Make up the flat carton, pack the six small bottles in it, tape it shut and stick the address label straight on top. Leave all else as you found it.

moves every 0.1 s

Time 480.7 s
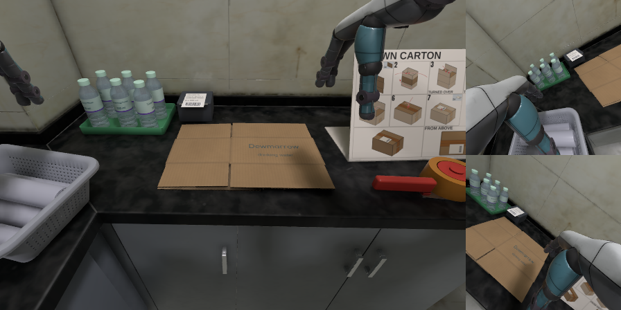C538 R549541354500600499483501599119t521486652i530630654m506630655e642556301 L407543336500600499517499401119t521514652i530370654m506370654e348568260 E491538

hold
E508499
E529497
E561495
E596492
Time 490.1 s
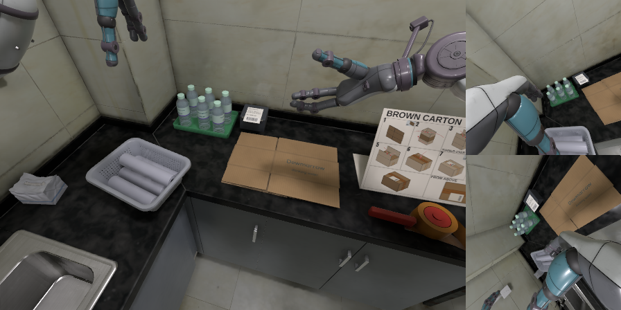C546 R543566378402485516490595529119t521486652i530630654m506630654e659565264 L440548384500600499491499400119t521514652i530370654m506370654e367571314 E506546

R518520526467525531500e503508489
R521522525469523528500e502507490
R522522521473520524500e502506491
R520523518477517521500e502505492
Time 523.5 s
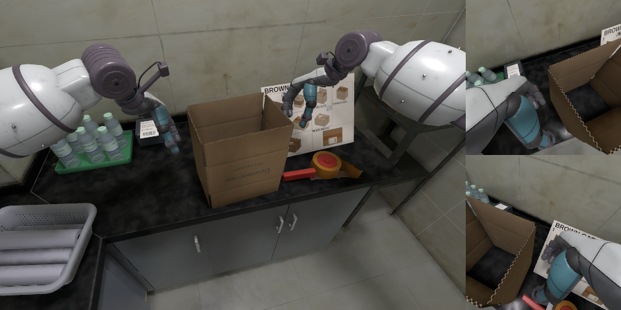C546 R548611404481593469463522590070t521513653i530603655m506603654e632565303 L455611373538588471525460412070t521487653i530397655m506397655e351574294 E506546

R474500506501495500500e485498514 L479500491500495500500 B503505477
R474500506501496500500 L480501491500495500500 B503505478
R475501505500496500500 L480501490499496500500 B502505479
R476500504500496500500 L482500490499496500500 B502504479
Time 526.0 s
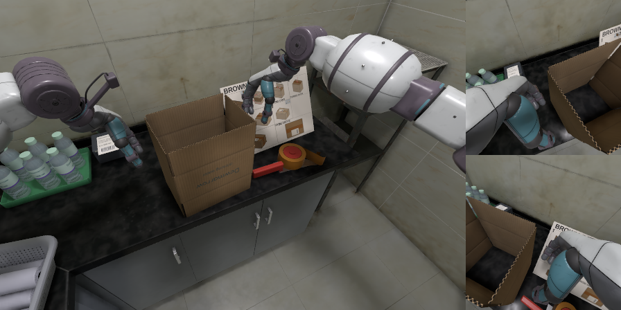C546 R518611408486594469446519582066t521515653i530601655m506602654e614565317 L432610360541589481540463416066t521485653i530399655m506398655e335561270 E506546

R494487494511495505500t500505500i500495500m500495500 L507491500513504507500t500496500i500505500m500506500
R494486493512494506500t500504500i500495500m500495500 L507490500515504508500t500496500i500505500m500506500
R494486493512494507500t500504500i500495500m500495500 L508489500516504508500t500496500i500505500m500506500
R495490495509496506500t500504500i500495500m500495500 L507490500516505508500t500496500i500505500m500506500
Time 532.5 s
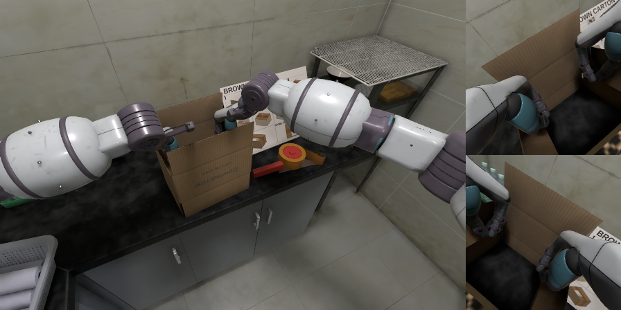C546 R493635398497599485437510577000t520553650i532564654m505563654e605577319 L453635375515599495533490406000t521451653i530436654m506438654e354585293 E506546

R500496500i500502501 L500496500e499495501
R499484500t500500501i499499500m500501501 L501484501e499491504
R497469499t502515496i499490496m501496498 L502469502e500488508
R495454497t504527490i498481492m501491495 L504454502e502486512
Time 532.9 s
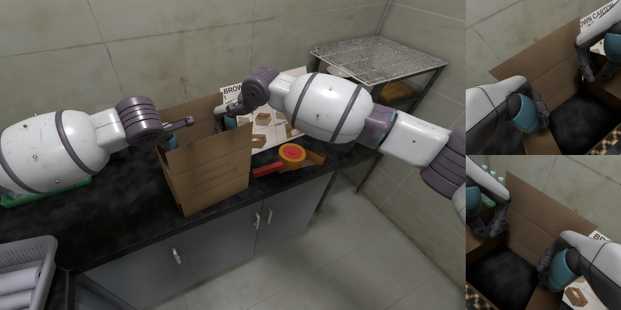C546 R492629397497599485437510577000t520551650i531564654m505564654e605574319 L454629376515599495533490406000t521451653i530436654m506437654e354582295 E506546

R496445497t504529487i498480490m501490494 L504445501e504483514
R498439499t503519492i497487494m501494497 L503440501e504480515
R500440500t503509496i497494497m501496498 L500441499e502479513
R503443500t504501499i502497499m501498499 L497442498e501479512
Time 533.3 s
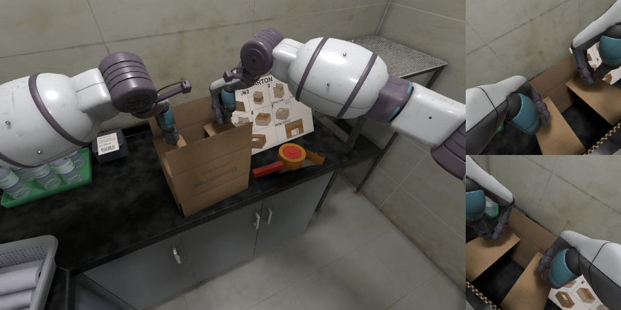C546 R492609397497599485437510577000t518558649i531561653m505563654e605564322 L455609376515599496534491406000t521451653i530436654m506437654e355575300 E506546

R504445500t501494501i499503501m500501500 L495445500500502500500
R504460494502500501500t500491502i500504502m499502501 L497459505499507499500
R501477486504501502500e513490494 L499476511499512498500
R501492480507502502500 L500489518499517496500
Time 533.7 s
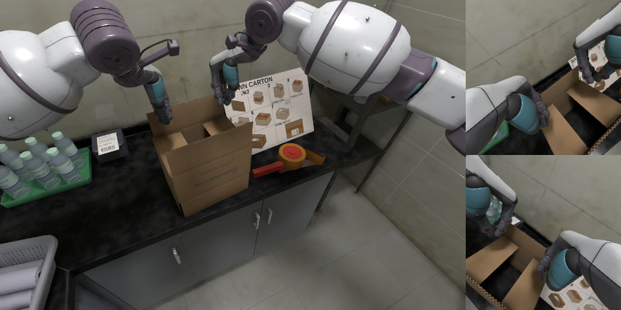C546 R493590396496599487437508578000t519553649i532565655m504565654e608556322 L453590377516599494528490405000t521451653i530436654m506437654e355569302 E506546

R499497476508502503500t501506498i499495498m501497499 L501496521500519496500
R499503474508501503500t503520493i498486494m501493497 L501501522500520495500
R499503474508501503500t505530487i498479490m502489495 L502501522500520495500
R499501475508502503500t504523490i498484492m501492495 L502500522500520495500
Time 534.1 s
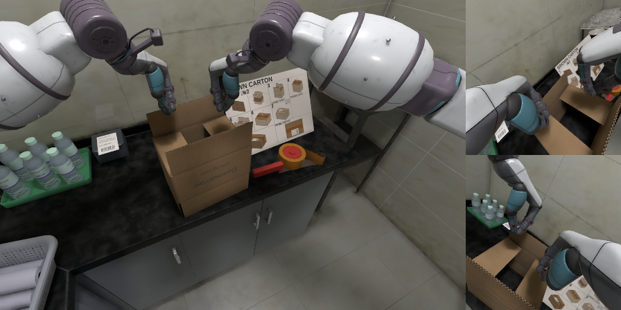C546 R492589387492600498439497579000t519555649i532562654m505563654e616558317 L454588385519598488501488401000t521451653i530436654m506437654e354569301 E506546

R499503474508502503500t504514494i502488495m501495497 L502501522500520495500
R499503474508502503500t505507497i505493497m501497498e516508488 L502501522500520495500
R499502475508502503500t501497501i498503501m501500500e515508487 L502501523500520495500
R499502475508501503500t500490503i498507503m500502501e513509488 L502501522500520495500
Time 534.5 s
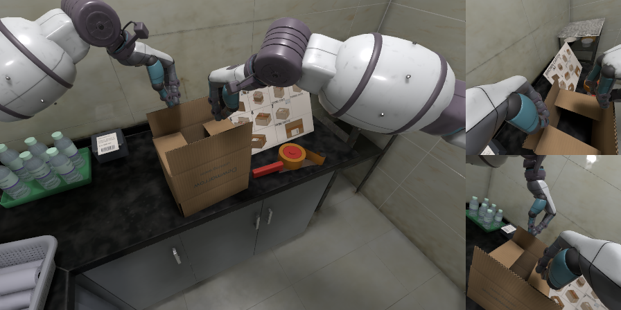C546 R492590375488599512442483580000t518558648i533561653m505564654e622562312 L455589394520596481470488406000t521451653i530436654m506437654e357571304 E506546

R499502475508501503500e512512488 L502499522500520495500
R499505475508502503500i500504502e511514489 L502502522500520495500
R499503475508502503500t501498501i500499500m500499500 L503500523500520495500
R499502475508502503500t502514495i499490495m501495497 L502499523500520495500
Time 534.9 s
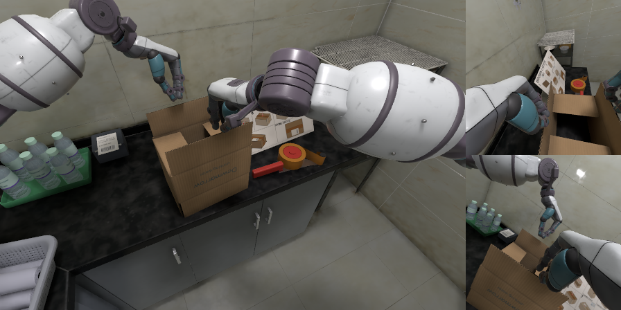C546 R491591366484596524445471579000t519549651i532566656m504565655e626567307 L456588403521595475444491418000t521451653i530436654m506437654e364573310 E506546

R499503474508502503500t504527489i498481491m501490495 L503501522500519496500
R499504475508502503500t505528487i497481490m501490494 L503502521499519496500
R499509478508501503500t503518492i496490495m501494497 L503507519500518496500
R499524484505501502500t501504499i497499500m502496499e504523487 L502521514500513497500e518505512
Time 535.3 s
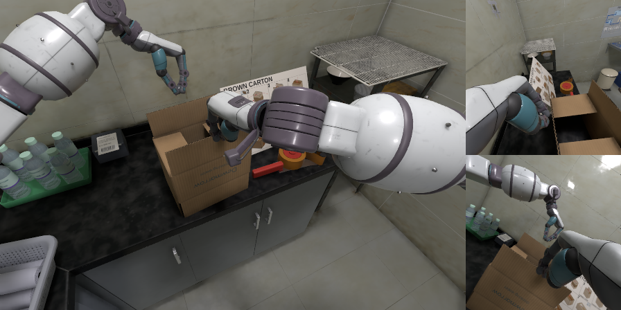C546 R491592357480592535449460576000t518562646i530558652m503563654e629574303 L457589411519593469423495436000t521451653i530436654m506437654e374574319 E506546

R499538491503500501500t502497501i502501501m502498499e503526486 L501537508500507499500
R499540497t500489503i500506503m501500500e502525487 L499540504
R500534499t499487503i501507503m500501500e501520489 L499533501
R500519500t499487503m500501501 L500518500
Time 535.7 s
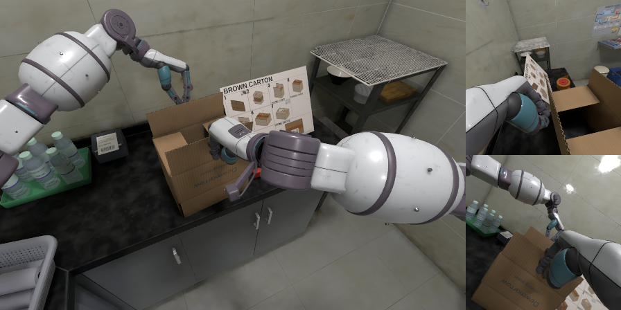C546 R490606354479591537449458575000t519561646i532559653m504564654e630584298 L457603413518593467419495441000t521451653i530436654m506437654e377579319 E506546

Rt498488503i502507503
Rt498488503i502508503
Rt498488503i503508503
Rm500503502
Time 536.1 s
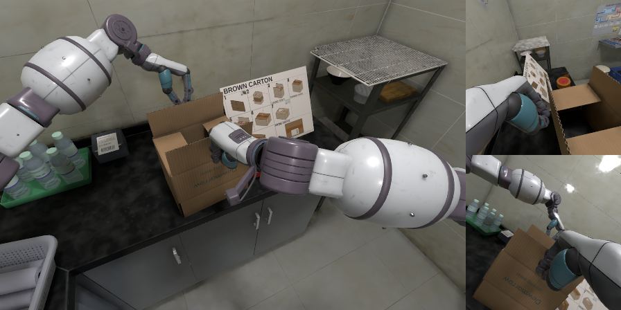C546 R490608354479591537449458575000t519559646i533560654m504563654e629585297 L457605413518593468420495441000t521451653i530436654m506437654e377579319 E506546

Ri502507502
R499500503t498496501i499500500m500501500 L500500498
R495500510t501513496i498490496m500495497 L503500492
R490499518500499500500t504526490i497481491m501490495 L506500485500499500500
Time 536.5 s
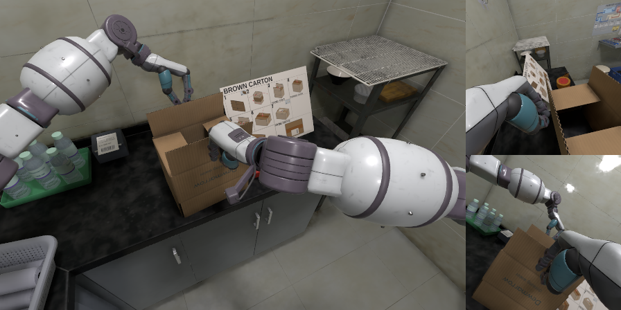C546 R490608356479591537449458575000t517551648i534564655m504564655e629585298 L457605412518593468420495441000t521451653i530436654m506437654e376580318 E506546

R487499523t501488503i498503501m500501501 L510501478
R486500524t500485504 L513502475
R487504523t499487504e486499512 L515505473
R487507522t499493502i497503501 L517509472
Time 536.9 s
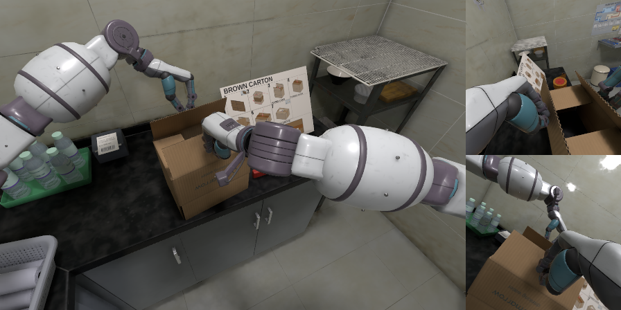C546 R485608364479591536448458575000t518544651i532561654m505560653e623585303 L462606403518593469420495440000t521451653i530436654m506437654e372582314 E506546

R489511522i500505501m500505502 L517513473
R489515522t501499501i500507502 L516518474
R489518522t502500501i500507502 L514521477
R490519520 L511522482
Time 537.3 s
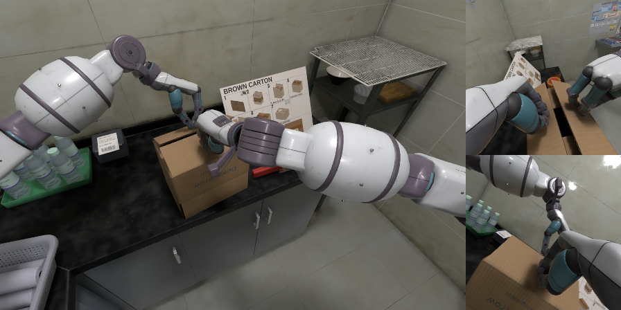C546 R480613373479591537448458574000t519542652i530559653m505562654e618587307 L468611394518593469420496440000t521451652i530436654m506437654e369586310 E506546

R493519514t502501501 L507520489t501496499i500503499
R497518508t502500501 L504516495t502483495i499511496m500503499
L503511497t504472488i499519491m501507496
R498517506t502500502m501499500 Lt505468485i499522489m501508495
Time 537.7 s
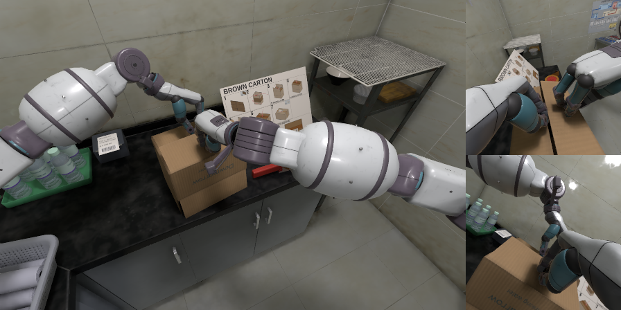C546 R479614375479591537448458574000t519546651i530565655m505565655e616588308 L469616392518593469420496440000t520449652i529437654m506439653e368588309 E506546

Rt503499502m501499499
Rt503498502
Rt503499502i499499499 Lt506471486i501521490m500507497
Lt505475487i501518491m499505497
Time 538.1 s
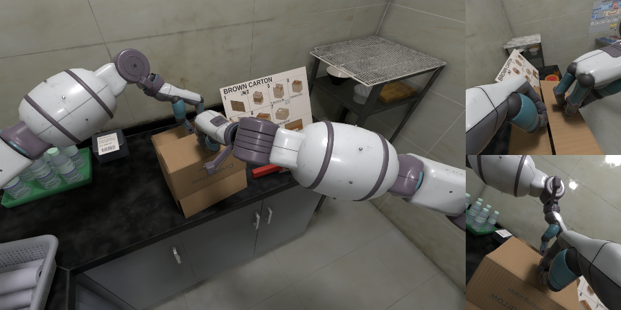C546 R479615375479591536448458574000t519549651i530565655m506564654e616588308 L469616391519593469421495439000t520447652i528437654m507440652e368588308 E506546

R499512504t503495502i500512501m500507500e500503499 L501500500t503483492i501511495m499499500
R500506502t504489502i500515501m500510500e502500499 L499496505t501516503i503480505m498471507
R504497496500499500500t504482503i500513500m500513500 L493488513500500500500t499550504i503449504m496442507
R509486486t505476503i500517500m500512501 L488481521t500562502i502436499m498438504e503487510
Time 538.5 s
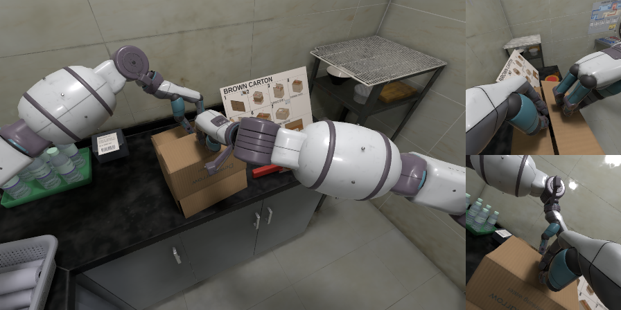C546 R480613374479591536448458574008t520547652i530575655m506574654e617586307 L468614392519593468420495440025t520462655i530416659m504417657e369587309 E506546

R514479478t504473502i500516499m500512500 L483477528500499500500t501550498m499451498e505484513
R518476474t500485500i500518499m500511500 L482477531t502528494i501477494m502472494
R523474481498501499500t498493499i500519498m500511499 L483477529500501500500t501512497m504478493
R528471495496502498500t498497499i500515499m500511500 L485477524502503500500i500497499m502495498
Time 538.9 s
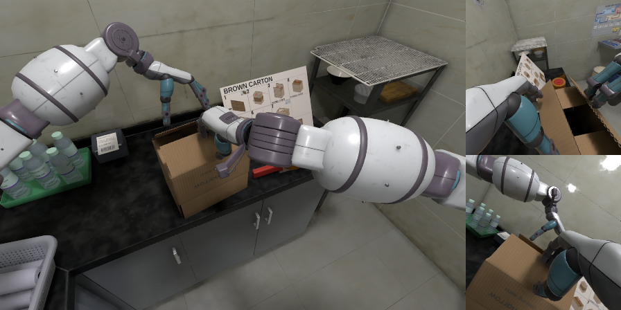C546 R486604365479591536448459574050t523522654i530596653m506588654e625581303 L461604403519593468421496439119t520514652i531372654m505364654e372581314 E506546

R534471511494503497500i500503501e521464495 L488476512505507500500t501501500m501504501
R538475523492504497500i500496502e520462495 L492474498508511501500i500498499m500509502
R542482530490505496500i500493501 L496473488510515501500
R545490532489505496500 L499476483510516501500
